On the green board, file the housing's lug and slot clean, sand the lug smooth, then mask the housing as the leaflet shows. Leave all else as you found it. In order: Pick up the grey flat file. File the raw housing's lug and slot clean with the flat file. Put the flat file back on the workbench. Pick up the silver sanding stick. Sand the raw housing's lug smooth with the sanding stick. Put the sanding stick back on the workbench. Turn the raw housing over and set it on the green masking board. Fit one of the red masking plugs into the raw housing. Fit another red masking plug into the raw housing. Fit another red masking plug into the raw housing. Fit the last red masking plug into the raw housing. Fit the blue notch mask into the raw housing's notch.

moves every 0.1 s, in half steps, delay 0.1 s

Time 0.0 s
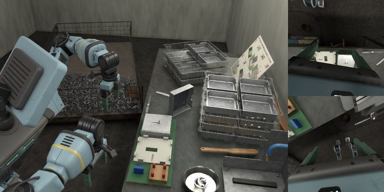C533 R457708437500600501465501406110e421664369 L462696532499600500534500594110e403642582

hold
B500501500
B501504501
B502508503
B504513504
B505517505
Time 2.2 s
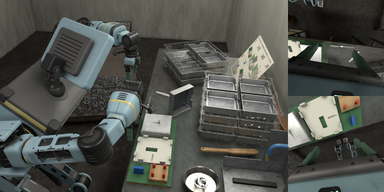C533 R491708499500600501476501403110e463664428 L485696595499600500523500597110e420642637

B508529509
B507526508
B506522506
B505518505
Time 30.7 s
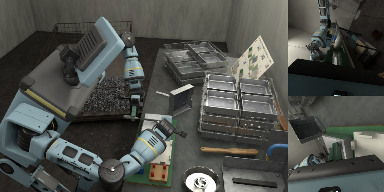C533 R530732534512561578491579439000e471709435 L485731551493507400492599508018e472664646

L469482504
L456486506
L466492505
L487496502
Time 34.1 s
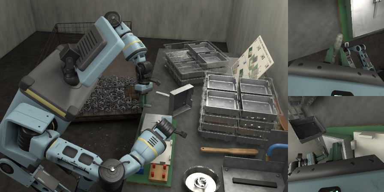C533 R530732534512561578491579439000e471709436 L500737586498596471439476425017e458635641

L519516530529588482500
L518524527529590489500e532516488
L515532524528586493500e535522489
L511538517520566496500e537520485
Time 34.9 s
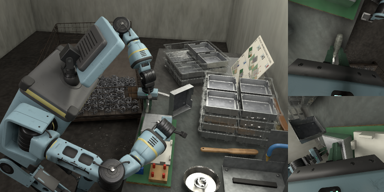C533 R530732534512561578491579440000e471709435 L506748594500600504401500513017e470640636

hold
hold
hold
hold
L510472514
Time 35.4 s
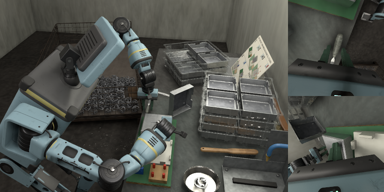C533 R530732534512561578491579440000e471709435 L506748594500600503401500513034e469641636

L523450533
L541454558
L554476576502494501500
L560490579501464498500
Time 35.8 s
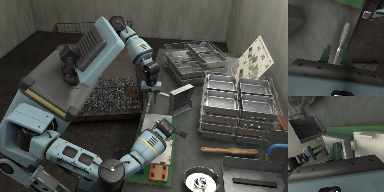C533 R530732534512561578491579439000e471709435 L514740605500600503401500511034e463642643

L556494576499432497500
L551494568497414497500
L544496562496408499500
L543496559496408499500
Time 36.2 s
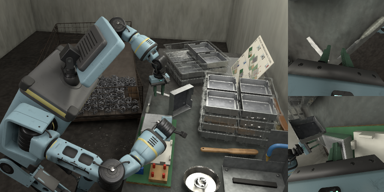C533 R530732534512561578491579439000e471709435 L525739620500600501411500455034e463644644

L543498559498412499500
L539504552498428499500
L532510543500450500500
L519508525501474498500
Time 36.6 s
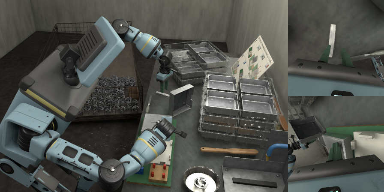C533 R530732534512561578491579440000e471709435 L532739631500600500444499417034e466645643

hold
hold
hold
hold
hold
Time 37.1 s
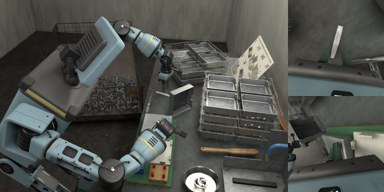C533 R530732534512561578491579439000e471709435 L534740633500600500450500414034e467646642

hold
L503522503500502500500
L505542504
L505548504499502502500
L504538501
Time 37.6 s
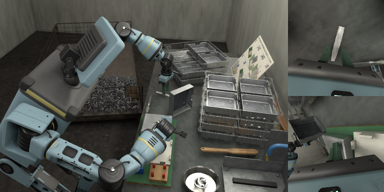C533 R530732534512561578491579439000e471709435 L534746633500600500449500414034e470650642

L500524500
hold
hold
L500502500
L500500500500500500466
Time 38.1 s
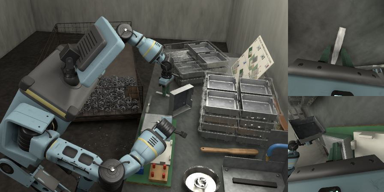C533 R530732534512561578491579439000e471709435 L534749633500600500448500414034e471651642

hold
hold
hold
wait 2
L483480475
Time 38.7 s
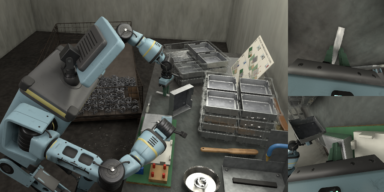C533 R530732534512561578491579440000e471709435 L534749633500600500448500414019e471651642

L467460447
L457448428
L452446422e474438476
L453448416e477442473
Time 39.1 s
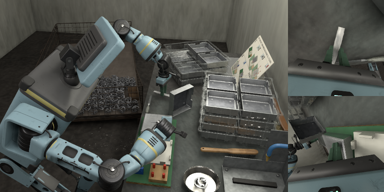C533 R530732534512561578491579440000e471709435 L527741622500600500448500414019e465640639

L454454411500504500500e480462485
L459464404500518500500e488480492
L462472400499536502500e501496496
L468482396499556502500e517502489
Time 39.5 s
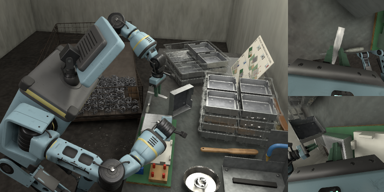C533 R530732534512561578491579440000e471709435 L519732605501600500444501417019e463635637

L473492394499570502500e530512485
L480498392500580500500e546524476
L489500389500584500500e557530471
L502500389499584502500e565542463
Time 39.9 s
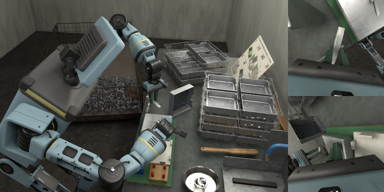C533 R530732534512561578491579439000e471709435 L513729583500600501411500454019e469637633

L516502391499582502500e571550454
L530504394498574499500e571556446
L537506403498562499500e566556444
L531518428498542499500e549550455
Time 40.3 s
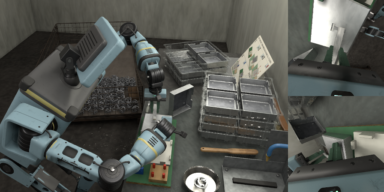C533 R530732534512561578491579439000e471709435 L516729559500600501401500512019e484646623

L520528454498520499500e533544471
L507524473500508500500e522538484
L499512483500502500500e511520491
L495508490e506510496
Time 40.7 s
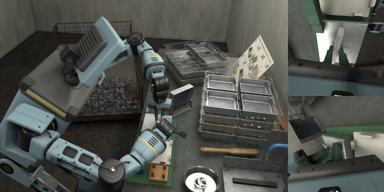C533 R530732534512561578491579439000e471709435 L520733548500600500405500532019e492656616

hold
hold
hold
L491506478e510516491
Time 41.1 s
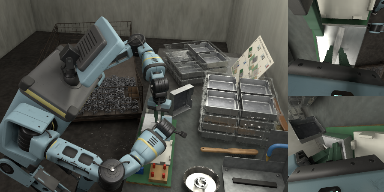C533 R530732534512561578491579439000e471709435 L520733546500600500405500532019e492657615

L485504463e514516477
L496504494e504512501
L510504539500498500500e490506530
L519504563e482506547
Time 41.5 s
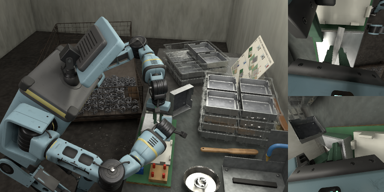C533 R530732534512561578491579440000e471709436 L519733544500600500405500532019e494659613

L519504557e485508539
L506504515e498504506
L488504466e512496472
L478504440503500499500e519492451
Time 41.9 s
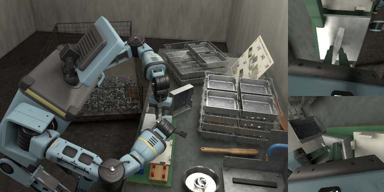C533 R530732534512561578491579439000e471709435 L520733549500600500405500532019e492660618

L481504445
L495504490497500501500
L512504538495498502500
L520504564
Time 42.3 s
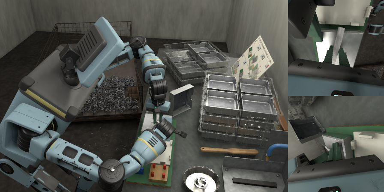C533 R530732534512561578491579440000e471709436 L519733544500600500405500532019e494659613

L519504557
L502504511
L488504466e513502475
L480504440
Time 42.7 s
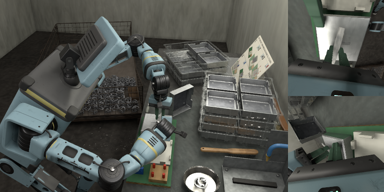C533 R530732534512561578491579439000e471709435 L521734551500600499405500531019e491660621

L483502445500500500500
L496502488500500500500
L511502535503500499500
L519502561
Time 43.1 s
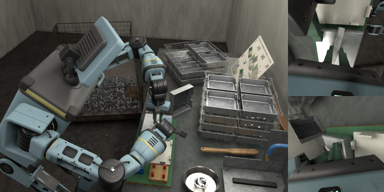C533 R530732534512561578491579440000e471709436 L519734544500600500405500532019e494659614

L520500564
L511490554e478504547
L498476548e476504547
L476472545500500500500e468494550
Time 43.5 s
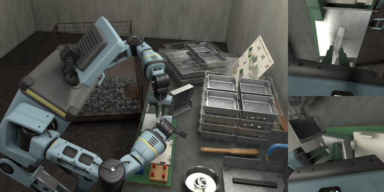C533 R530732534512561578491579440000e471709435 L521731558501600501405500532019e488660625

L460476541e465496552
L470486526499500502500e476496534
hold
hold
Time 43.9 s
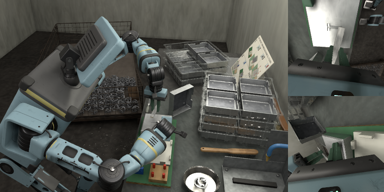C533 R530732534512561578491579439000e471709435 L515728564500600500405500532019e484659632

hold
L500500500
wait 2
R489480482500500500500 L495498534500488500500
R479452468502500501536 L489498568500476500500
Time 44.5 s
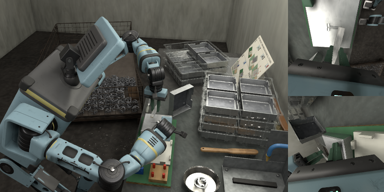C533 R530732533512561578491579439000e471709435 L515728564500600500405500531019e484659632

R467420472504500499500 L487504593500464500500
R456410485509500499500 L490514602500454500500e440534570
R453404490513500498500 L500520606500446500500e436540569
R453404495515500499500 L511522605500442500500e440542558
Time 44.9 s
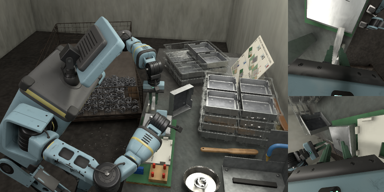C533 R521713528513556582491583444036e468703424 L513730587500600499400500497019e469665649

R451402494516498497500 L524520603502440501500
R452404492516498497500 L533518602502438501500
R451406490515500499500 L541516596500438500500
R449406489515500499500e487472470 L546516594500440500500
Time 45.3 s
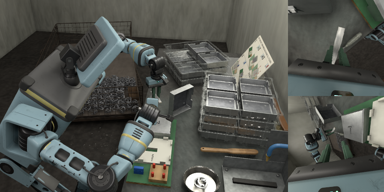C533 R512695526513548587493588453036e466699419 L519734606500600500409500458019e462671655

R450404485518500498500e485470470 L552518594500440500500
R451406483516500497500 L554522590501444498500
R449410483513500498500 L550536583503452499500
R451412483513498498500 L544546570503460499500
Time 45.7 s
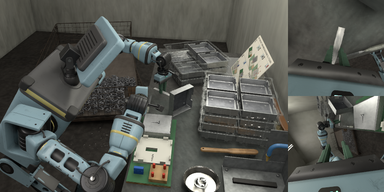C533 R500674523514537592495593463036e463693413 L530738625500600499435499424019e460673657

R460428486511498499500 L528550543501474498500
R470446490507500498500 L513546519500488500500
R481470494 L503528503e504514499
L501510498501500498515e499512502
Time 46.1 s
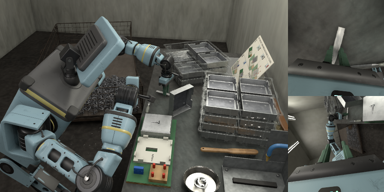C533 R492661520514531594496595469036e461688410 L534748634499600500449499414019e463674655

Le495502502
hold
hold
hold
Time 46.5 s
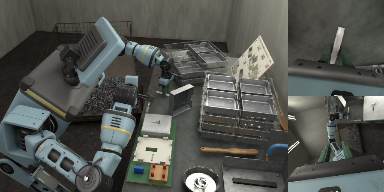C533 R492660520514531594496595469036e461688409 L534749633501600500449500414034e463675656

hold
L493474483499500502506
L483450463499496502500
L471448435500492500500
L461462417500490500500
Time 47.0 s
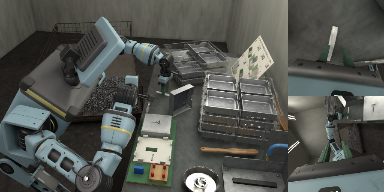C533 R492660520514531594496595469036e461688409 L531741626500600500451500413040e461673656

L458472405500488500500
L459480404500486500500e514490490
L462482400500486500500
L467482400500486500500
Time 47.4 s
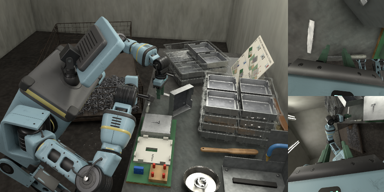C533 R492660520514531594496595469036e461688409 L523736608500600500458500409040e462671655

R500500500 L474480396497484501500
L479482395497484501500
L486482394498484499500e552470448
L492482394500484500500e558472435
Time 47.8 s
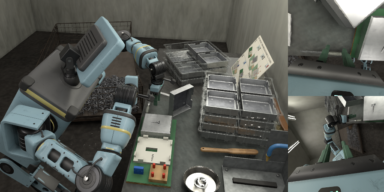C533 R492660520514531594496595469036e461688409 L518732586500600500469500405040e471664648

L500482394499484502500
L505482394497486501500
L507482393498488499500
L507486399500490500500e545480416
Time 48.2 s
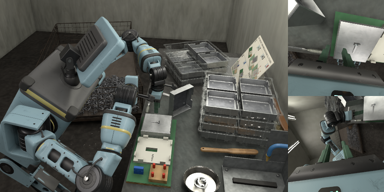C533 R492660520514531594496595469036e461688409 L518728560500600500481500402040e485656628

L506492415500492500500
L504498440498494499500
L502500469
hold
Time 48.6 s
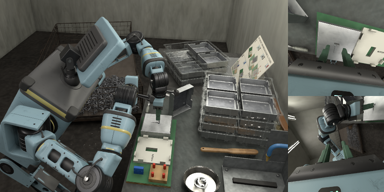C533 R492660520514531594496595469036e461688410 L519727547500600500485500401040e491654616

hold
L502500501500500500500
hold
L500500500
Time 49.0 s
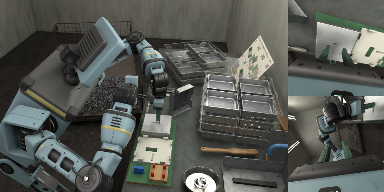C533 R492660520514531594496595469036e461688410 L519727547500600500485500401040e491654616

hold
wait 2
L499520504
L497538508
L497544508
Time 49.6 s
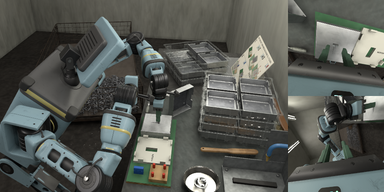C533 R492660520514531594496595469036e461688409 L519730547500600500485500401040e491654616

L499536504
L499522502
hold
L500502500500500500460
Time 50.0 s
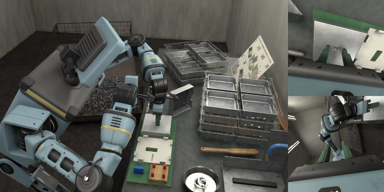C533 R492660520514531594496595469036e461688409 L519736548500600500485500401040e492657616

hold
L500502500
hold
hold
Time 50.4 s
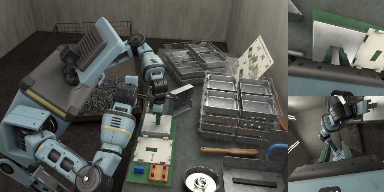C533 R492660520514531594496595469036e461688409 L519736548500600500485500401021e492657616

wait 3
L496472499493500502500e492498518
L489442494482500502500e481496538
L477428486463500504500
L467434480447500507500
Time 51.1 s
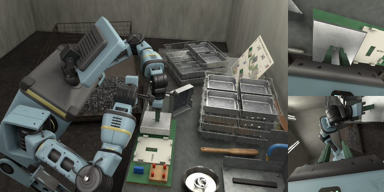C533 R492660520514531594496595469036e461688409 L516727546498599486486486402021e488657624

L463444479438500508500
L461454478437500510500
L458458479437502510500
L460458480437502510500e451560568
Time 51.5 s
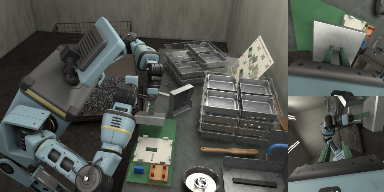C533 R492660520514531594496595469036e461688409 L508717542492583444488444418021e478666641

L461458478435500510500e453562558
L463458479435500510500e456558548
R500500500 L467454478437500510500e459552539
L471450480437500510500e467542529
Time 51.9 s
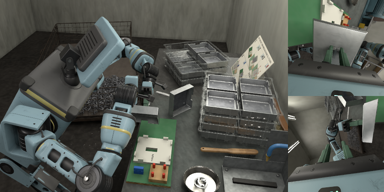C533 R492660520514531594496595469036e461688409 L501709538487553416492415448021e471675650

L475448479437500510500e476532519
L477446480440500509500
L484446480444500508500
L487446481447500507500
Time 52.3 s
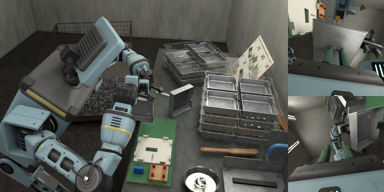C533 R492660520514531594496595469036e461688410 L496697533485506401499400494021e466686654

L489444482449500508500
L492440480451502509500
L498448482460500505500
L501474490478498503500
